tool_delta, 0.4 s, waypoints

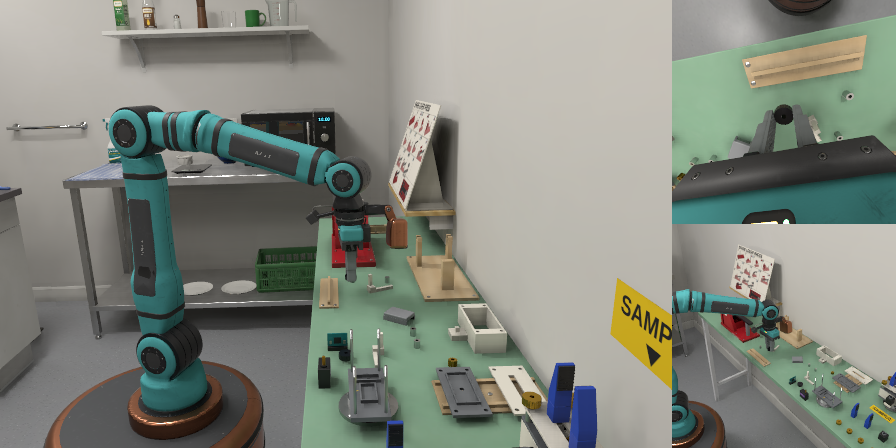R 23 426 1127, 0 100 0, -7 0 100, 25. Camera 490, -1 26 96, 100 3 0

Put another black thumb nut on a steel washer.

R499569435500500440475
